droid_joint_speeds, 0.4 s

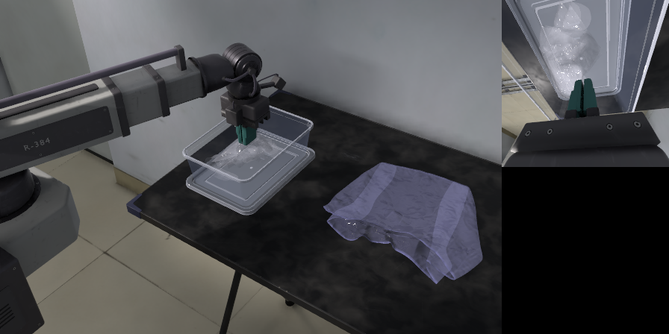R joints 23 66 61 0 -90 -23, 536 -203 108, 0 0 -100, 0 -100 0, 2. Torso joints 607. Camera -304 -924 889, 60 51 -62, 61 -79 -6

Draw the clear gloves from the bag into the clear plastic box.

[0.00, 0.000, 0.000, 0.00, 0.00, 0.00, 1.00, -0.100]
